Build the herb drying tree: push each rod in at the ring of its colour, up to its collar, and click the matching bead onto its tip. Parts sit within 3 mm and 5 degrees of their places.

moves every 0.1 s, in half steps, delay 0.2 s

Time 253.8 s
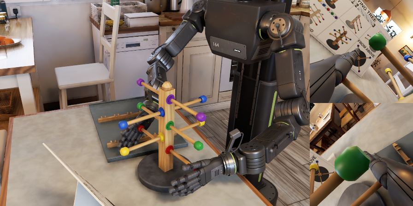C526 R493631451522530407416553497025t547587562i522620581m504629586r486622582l466603571e510604567 L519628416411506545544487589025t547413562i523379581m503371586r485378582l467397571e618618473

R508498502498506498500 L496496498498500500500
R506500502498506498500 L498496498
hold
L500498502500500500500
L500498504
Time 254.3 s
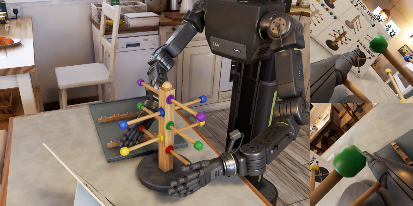C526 R494631451520529406416554499025t547587562i522620581m504629586r486622582l466603571e510605568 L519627415411506546545488589025t547413562i523379581m503371586r485378582l467397571e617618472

hold
R502496500
R502494502 L498500506
R502492502 L498504508
R502492502
hold
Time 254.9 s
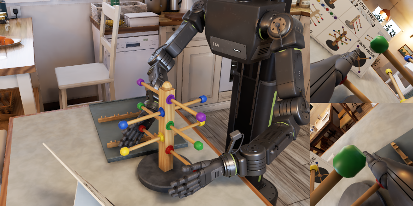C526 R494631452520529406416554499025t547587562i522620581m504629586r486622582l466603571e510605568 L519628415412506546545488588025t547413562i523379581m503371586r485378582l467397571e617618472

R502496500
hold
hold
R502498502 L498498508
L496498508
R502498502
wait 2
